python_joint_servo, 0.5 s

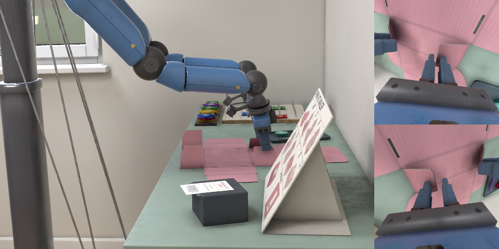R joints -11 33 50 20 -70 8, 649 -31 61, 17 36 -92, 0 93 36, 26. L joints -4 31 54 21 -74 2, 648 100 62, 17 -36 -92, 0 93 -36, 14. Torso joints 762. Base. Camera 434 -1919 517, -2 98 -20, 100 1 -4
right.servo_j([-0.196, 0.577, 0.873, 0.343, -1.216, 0.144])
right.gripper.move(0.026)
left.servo_j([-0.067, 0.534, 0.949, 0.367, -1.291, 0.028])
left.gripper.move(0.014)
torso.move(0.762)
base.move(0.000, 0.000, 0.000)

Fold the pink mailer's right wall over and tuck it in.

right.servo_j([-0.094, 0.384, 1.359, 0.161, -1.548, 0.120])
right.gripper.move(0.033)
left.servo_j([-0.091, 0.430, 1.259, 0.330, -1.498, -0.296])
left.gripper.move(0.056)
